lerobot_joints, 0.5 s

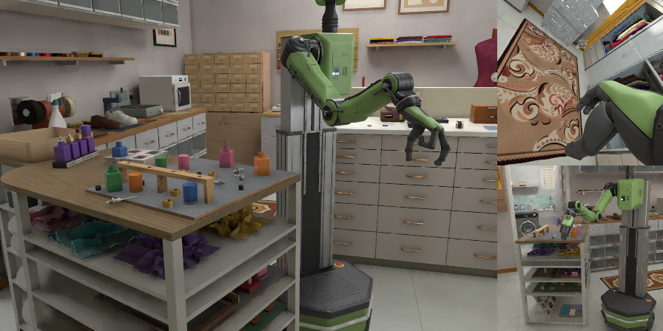R joints 49 -1 68 -77 -27, 722 -154 1002, 10 -25 -96, 93 38 0, 62, tips 15 8 124, 24 85 125, 6 86 125, -10 40 66. Torso joints 750. Base. Camera 1539 -1037 1260, -89 40 -24, 41 91 -2
{"j1.pos": 48.9, "j2.pos": -1.4, "j3.pos": 68.1, "j4.pos": -77.4, "j5.pos": -26.7, "grip.pos": 65, "thumb_x.pos": 14.9, "thumb_y.pos": 8.2, "thumb_z.pos": 124.4, "index_x.pos": 24.0, "index_y.pos": 85.3, "index_z.pos": 125.4, "middle_x.pos": 6.3, "middle_y.pos": 85.8, "middle_z.pos": 125.2, "ring_x.pos": -10.0, "ring_y.pos": 40.2, "ring_z.pos": 66.0, "t1.pos": 750.2, "forward.pos": 0.0, "left.pos": 0.0, "turn_left.pos": 0.0}

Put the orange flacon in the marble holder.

{"j1.pos": 48.6, "j2.pos": -1.3, "j3.pos": 68.9, "j4.pos": -77.8, "j5.pos": -26.6, "grip.pos": 65, "thumb_x.pos": 15.0, "thumb_y.pos": 7.9, "thumb_z.pos": 124.4, "index_x.pos": 24.0, "index_y.pos": 85.5, "index_z.pos": 125.4, "middle_x.pos": 6.3, "middle_y.pos": 86.0, "middle_z.pos": 125.2, "ring_x.pos": -10.0, "ring_y.pos": 40.2, "ring_z.pos": 66.1, "t1.pos": 750.2, "forward.pos": -53.4, "left.pos": 0.0, "turn_left.pos": -0.1}
